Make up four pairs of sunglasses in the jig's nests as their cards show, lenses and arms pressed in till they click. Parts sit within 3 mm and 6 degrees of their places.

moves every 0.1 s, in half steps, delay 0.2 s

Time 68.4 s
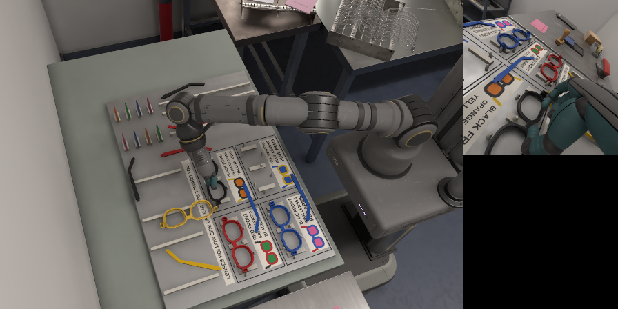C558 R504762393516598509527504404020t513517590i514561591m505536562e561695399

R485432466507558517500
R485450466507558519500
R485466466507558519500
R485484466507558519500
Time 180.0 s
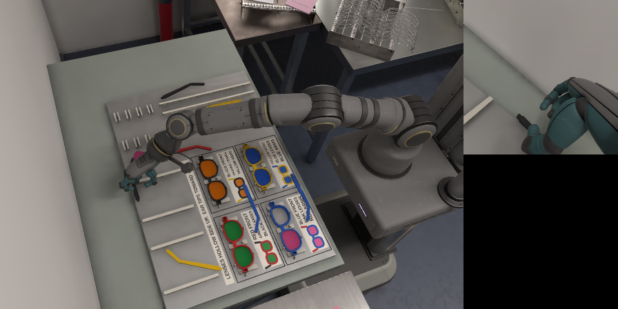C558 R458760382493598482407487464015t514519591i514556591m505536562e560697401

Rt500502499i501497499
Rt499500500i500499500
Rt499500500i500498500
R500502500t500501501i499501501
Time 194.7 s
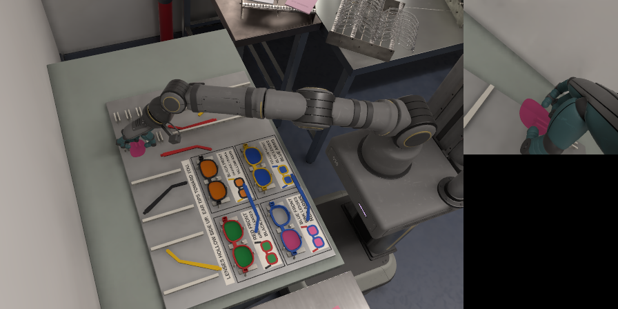C558 R456757410500600500401500487021t514515590i514562591m505537558e559700405

B466536500
B461541500
B461542500
B464538500
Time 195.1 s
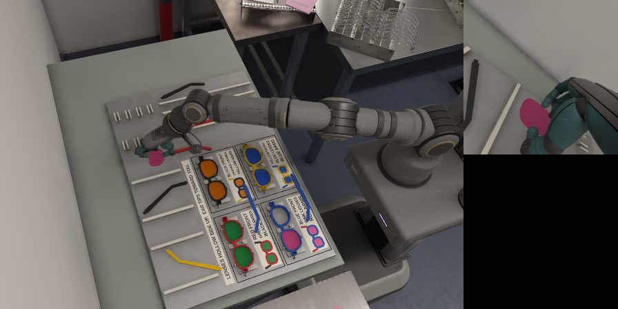C558 R474757401500600500401500487021t514515590i514562591m505537558e577700396

B471531500
B480521500
B491510500
hold
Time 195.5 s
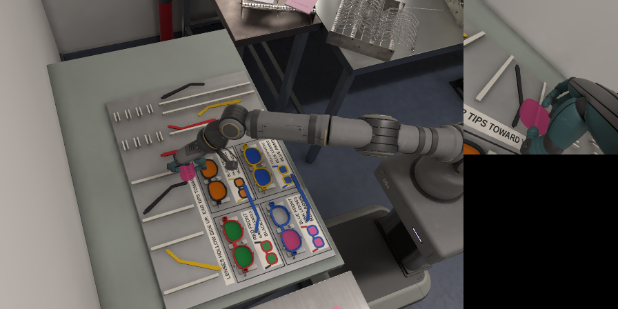C558 R491757393500600501401500487021t514515590i514562591m505537558e591700389

hold
hold
hold
R525496492498498500500
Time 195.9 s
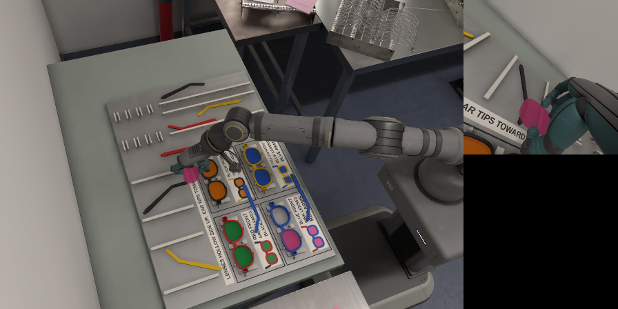C558 R492757392500600500401500487021t514515590i514562591m505537558e594700387

R552496484496494501500
R585502471494490499500
R602510466493488497500
R610514463493488497500
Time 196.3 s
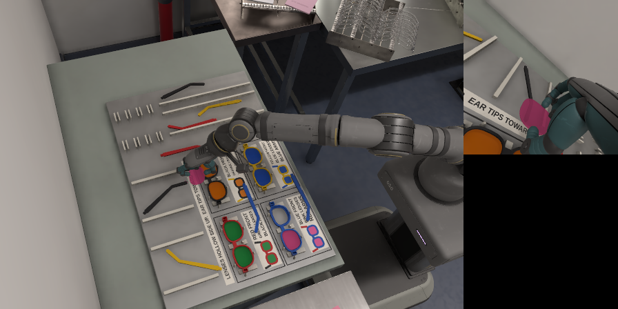C558 R497757390500600499401499485021t514515590i514562591m505537558e597694385

R611516461491488497500
R612516463491488497500
R610516465491488497500
R610514465493486497500e552446520
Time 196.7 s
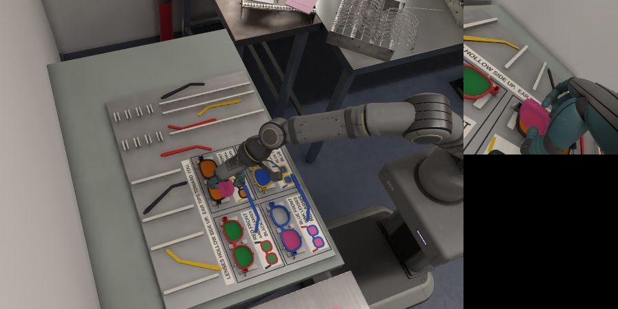C558 R517759383500600494403499477021t514515590i514562591m505537558e607675383

R610514465491486495500
R604514466491488495500
R594514469491490497500
R575512476494492499500
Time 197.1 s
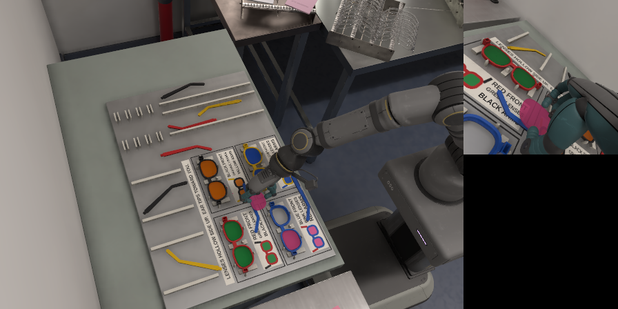C558 R537762376502599490405499469021t514515590i514562591m505537558e617664387

R554510484496494499500
R529506491
hold
R502500500500498498500
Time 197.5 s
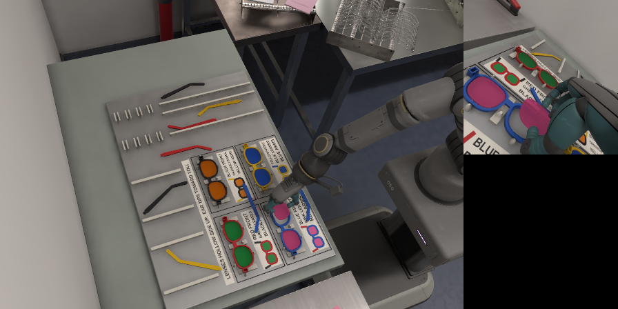C558 R551764372503599486406498465021t514515590i514562591m505537558e624659390

hold
hold
hold
hold
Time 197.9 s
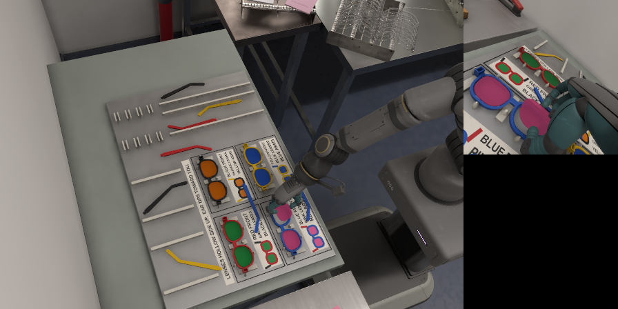C558 R551764371504599486407499464021t514515590i514562591m505537558e624659390

hold
hold
R498500500
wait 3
R498512500500502500500
R496524501500504500500
R496526501
R496520501
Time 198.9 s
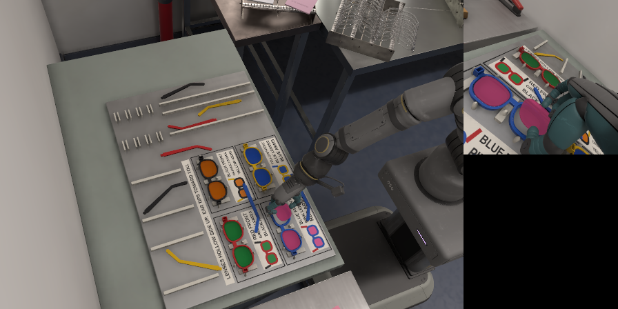C558 R551764371504599486407499464021t514515590i514562591m505537558e623660390

R498512500
R500508500
hold
hold
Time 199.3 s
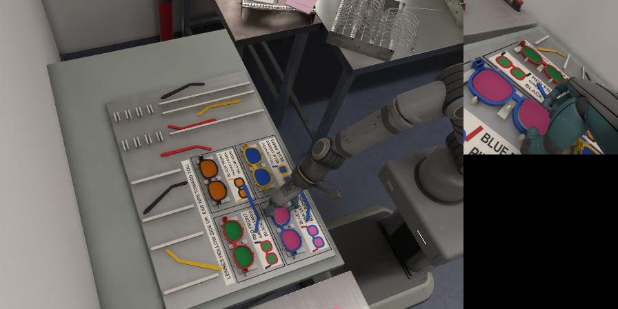C558 R550769371504599486406499465021t514515590i514562591m505537558e620662390

hold
Rt499501500
Rt500501500i500499500
Rt500499500i500501500
Rt500498500i500502500
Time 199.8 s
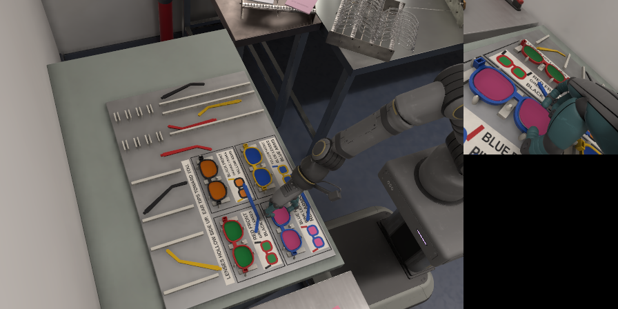C558 R550769371504599486406499465021t513515591i514562591m505537558e620662390

Rt500497500i500503500
Ri500503500m500500502
Rm500500503
Rm500500504
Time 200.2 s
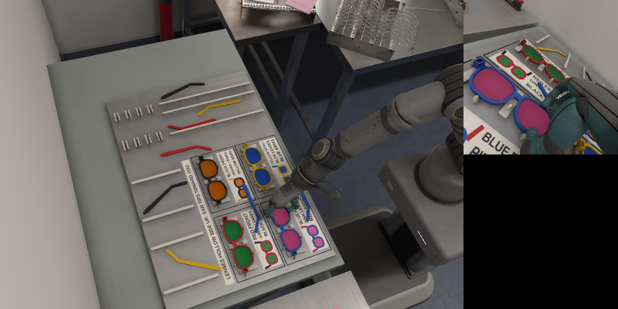C558 R550769371504599486406499465024t513514591i514564591m505537558e620662390

hold
R498492500
R498482500m500500501
R500470500
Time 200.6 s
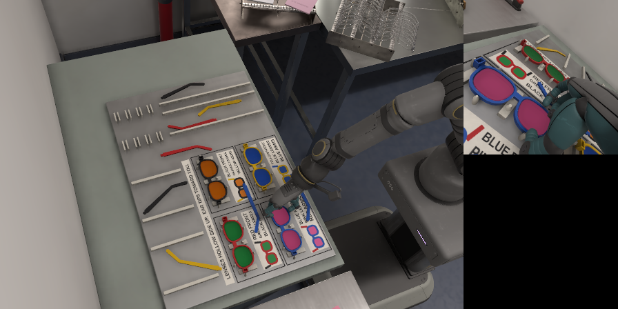C558 R550769371504599486406499465026t513512591i514566591m505536561e620662390

R500466500
R500474502
hold
hold
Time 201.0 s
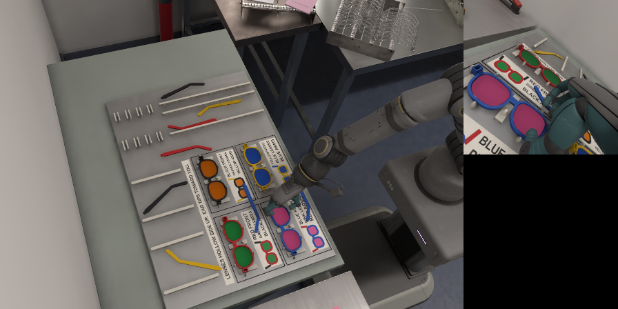C558 R550764371504599486406499465026t513512591i514566591m505536562e624659390

hold
Ri500501500
Rt511506503i500506502m500500505
Rt532522501i501525505m499509526
Rt542540491i503539501m498545542
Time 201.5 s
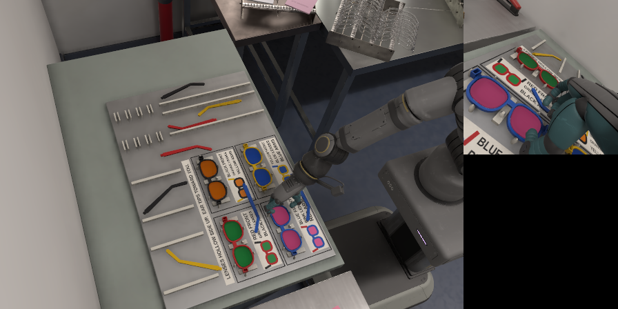C558 R550763372504599486406499465026t514513591i514566592m505536563e624659390

Rt533553478i508542490m499582524
Rt507554470m500581495
Rt490539476i506515489
Rt488520487i502504496m500510493
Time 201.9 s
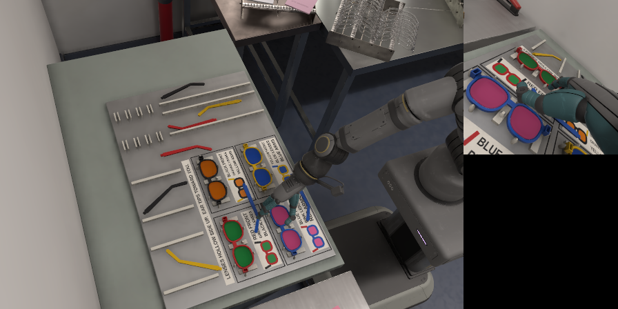C558 R550763372504599486406499465034t562557580i518611590m503597606e624659390

Rt493505498i498492507m500494505
Rt496490507i493467521m499462517
Rt491477512i492442522m500427500
Rt481466508i496436512m502425468
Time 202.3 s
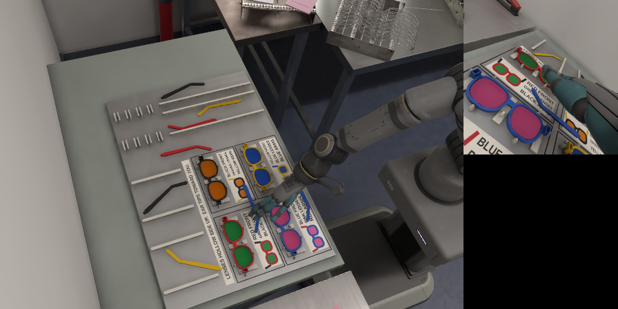C558 R550763372504599486406499465013t549583566i519607594m503611599e624659390

Rt473464497i500452500m502454461
Rt479473494i501476497
Rt488486495i500493498m500497492
Rt495496497i500497499m500499495
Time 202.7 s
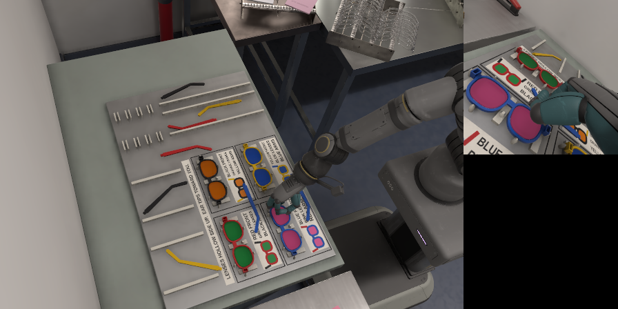C558 R550763372504599486406499465000t527549571i514545606m505538570e624659390

R500500498500498500500t498498499i500496499m500500495
R501500496500488502500t498497500i500499500
R502500490499476504500t499498499i500501500
R504500485499460504500t499499500i500499500
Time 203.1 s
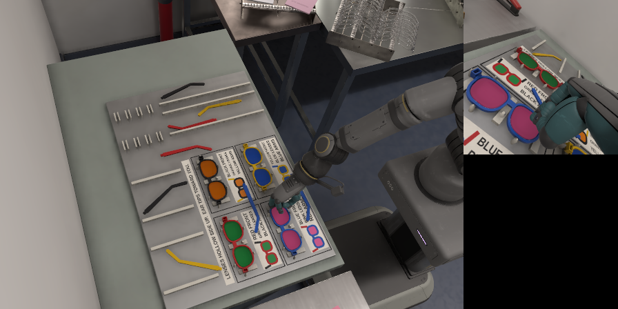C558 R551763371504599486407499463000t519539568i514541605m505537563e624659390

R507500481497448507500
R507500479497442507500i500501500
R509500476495440509500i500501500
R509502476495438509500
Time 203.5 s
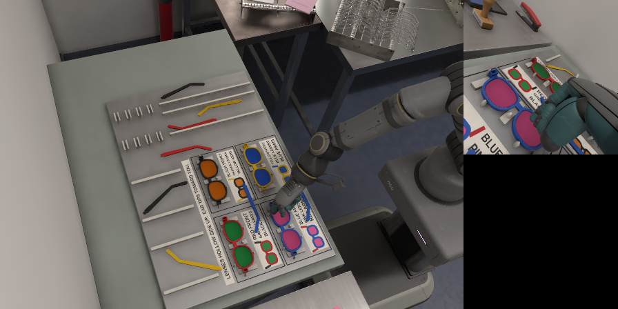C558 R552763368504599486419495442000t518538567i515540604m505537562e622660391

R509502476495438509500i500499500
R507500479495438507500i500498500
R507500479495438507500i500499500
R509500476495438507500i500501500
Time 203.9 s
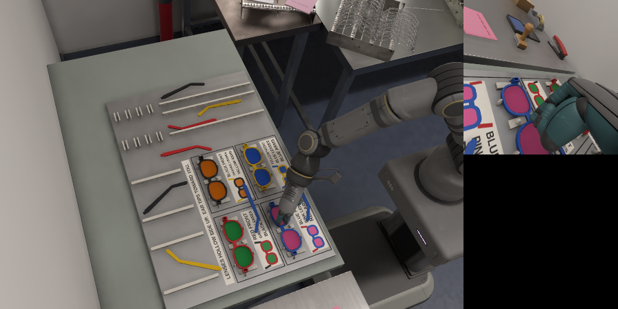C558 R553764364504599486448490415000t518538567i514540605m505537562e617664392

R509502476495438509500
R509502476495438509500
R507502477495440509500
R507500477495442509500
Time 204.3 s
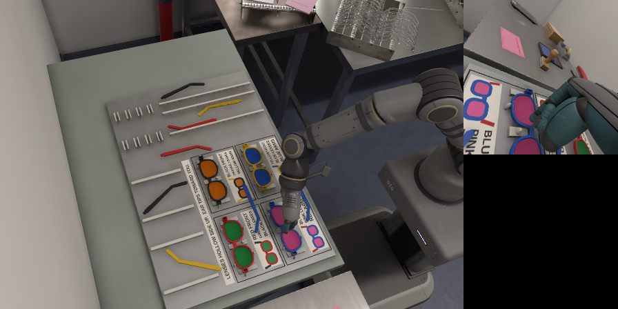C558 R555764360505599485485486402000t518537567i515539604m505537562e612669392

R507502477497444507500i500501501
R507506481497452507500
R504510485499462504500
R503512493498478502500
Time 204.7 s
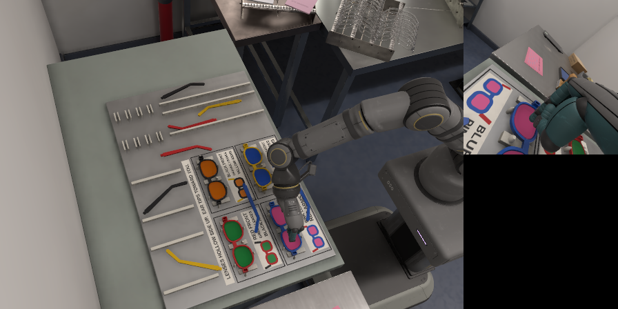C558 R556764355506599484522483404000t518537568i515539604m505537562e607674391

R502516498
R500518500
R500520500
R500522500i500499500
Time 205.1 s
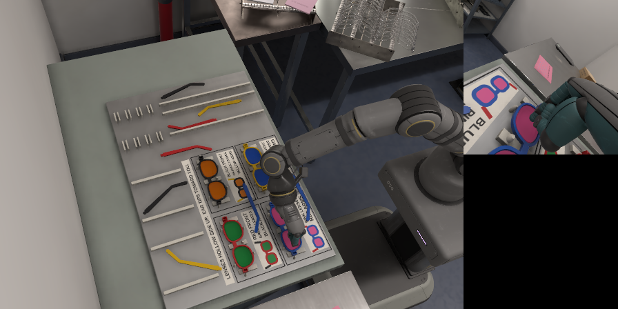C558 R557767354507599484535483408000t518537568i515540604m505537562e604678390

R498528500
R498528502i499501500
Ri499503501
R498526502
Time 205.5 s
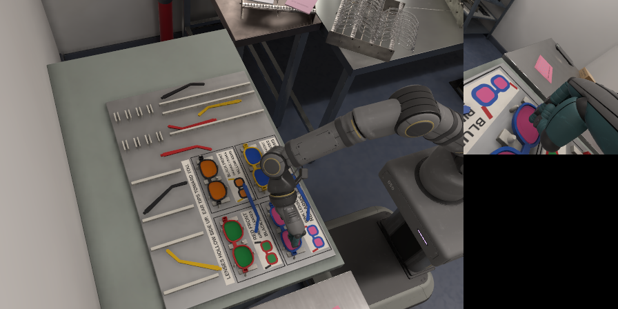C558 R557767354506598483535482408000t518537567i515537604m505537562e603679390

Ri499504501
Ri499503501
R498522502
R496504511i499506502
R489484522i499504501
R481480545i499504501e503496510
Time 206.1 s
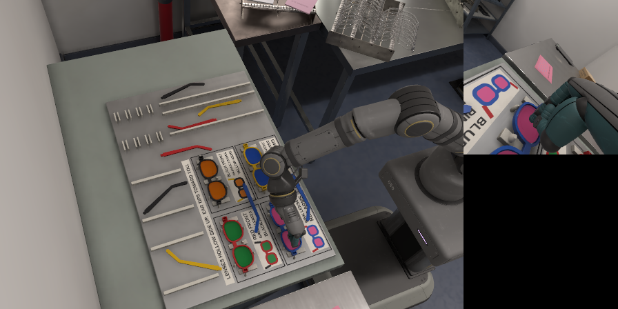C558 R557767354507598484535482408000t518537567i515538604m505537562e603679390

R474480565500500502500i500501500
R473494575i500501500
R472504571
R481512549i500501500
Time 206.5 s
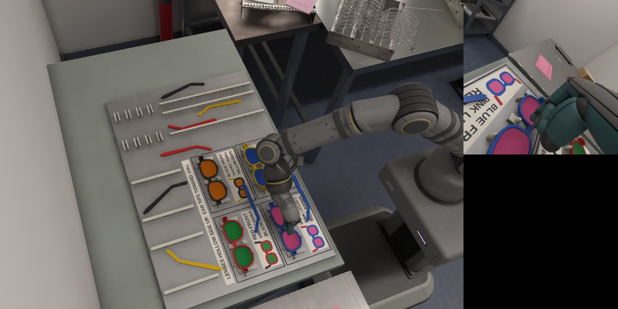C558 R553764362506599484535483408000t518537568i514540604m505537562e603679392

R491516522i500501500
R499518504i500501500
R500520500i500501500
R500520500i500501500
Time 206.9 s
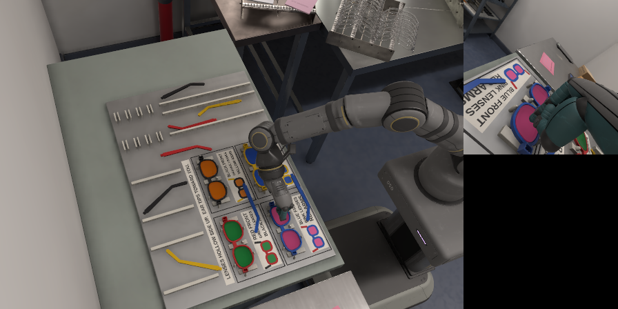C558 R550767370506599484536483408000t518537567i515538604m505537562e601683395

R500526500i499503501
R500526500
hold
Ri499504501
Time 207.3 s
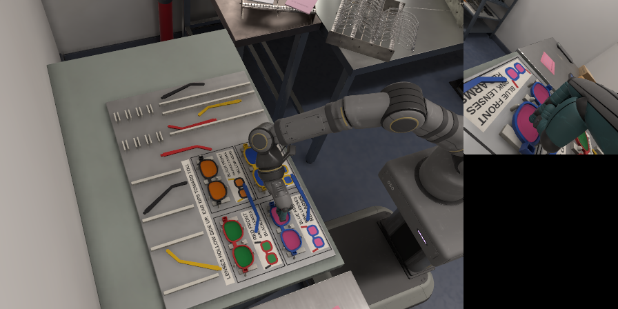C558 R550767370506598484536483408000t517537567i515538604m505537562e600684396

hold
Ri499505502
R500522502
R497502505
R496478511
R490460524i499504501
R484450541i500501500
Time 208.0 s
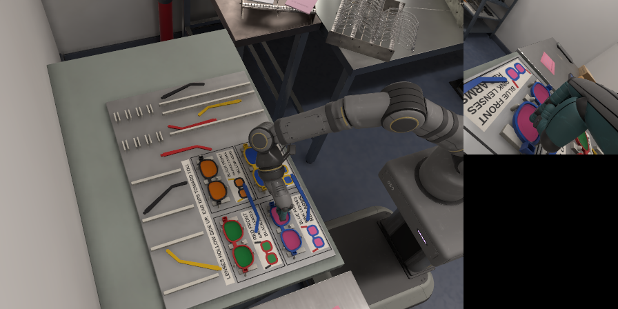C558 R550767371506599484535483408000t518537568i514540605m505537562e601683396

R476456564i500499500
R466468582
R462494595
R464520595
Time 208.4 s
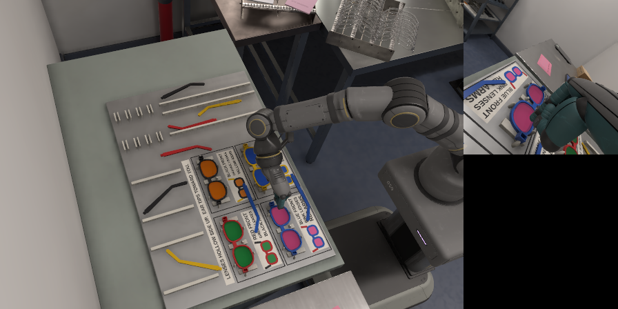C558 R548760377506599484536483408000t518537568i514540605m505537562e601683398

R469538578
R477542558
R487536532
R494528515
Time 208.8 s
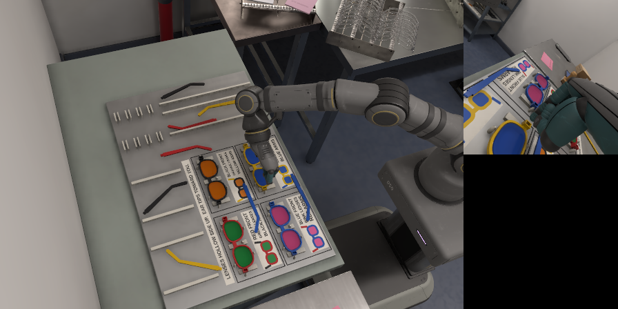C558 R540762395506599484535483408000t518537568i514541605m505537562e596697407

R498522502
R500520500
R500522500
R500528500
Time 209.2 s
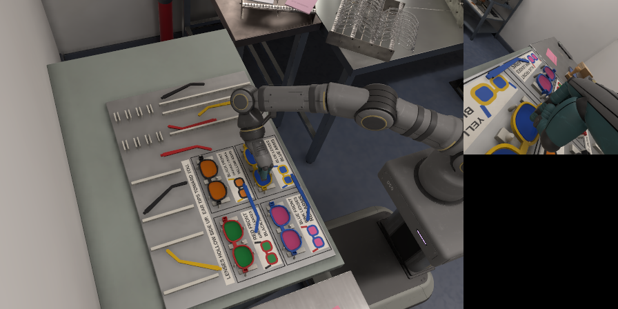C558 R539767398506599484536483408000t518537568i514540605m505537562e596701408

hold
hold
hold
R499496504502508498500
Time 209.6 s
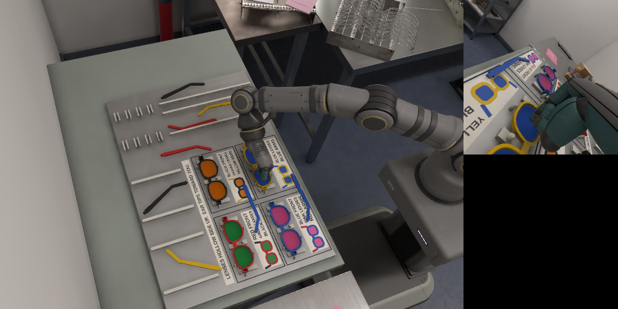C558 R539767398506598484536483408000t518537568i515539604m505537562e595702409

R497466509502518500500
R496436513500534500500e524422498
R497416517500548502500
R495416521500558500500
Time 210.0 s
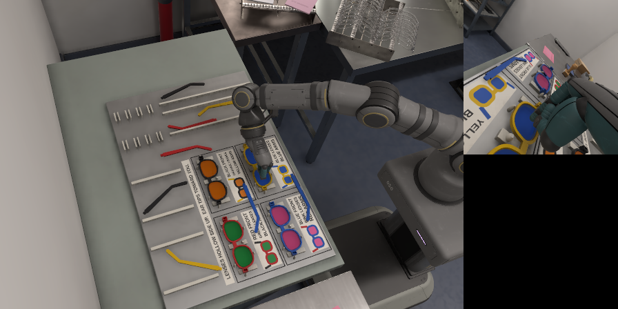C558 R539762399505599484526483405000t518537568i514541605m505537562e597695409

R493420523500562500500
R493434523500564500500
R493452523500564500500
R493474523500562500500
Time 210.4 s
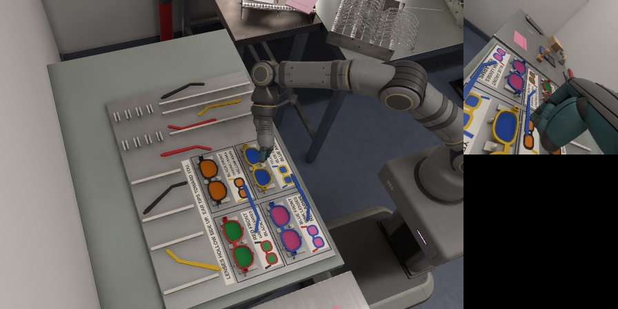C558 R538749403499599483494483402000t518537568i514541605m505537562e603682409

R491490524500562500500
R491504522500562500500
R491518522500562500500
R493540521500562500500
